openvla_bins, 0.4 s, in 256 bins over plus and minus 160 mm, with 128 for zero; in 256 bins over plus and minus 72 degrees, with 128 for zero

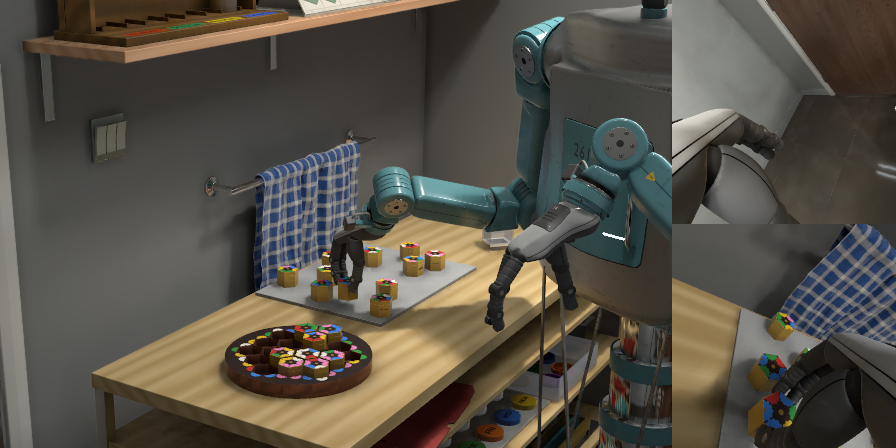R 20 106 2070, -8 96 25, -48 -26 84, 32, tips 15 24 124, 21 70 125, 4 71 125. L 245 106 1391, 0 96 29, 89 -13 44, 96, tips 15 12 123, 21 -106 124, 4 -106 125. Base. Camera 767, 0 -96 -29

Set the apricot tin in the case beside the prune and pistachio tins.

116 104 91 128 129 129 45 128 128 128 128 127 128 128 128 128 128 128 128 128 128 128 255 128 128 128 128 128 128 128 128 128 128 128 128
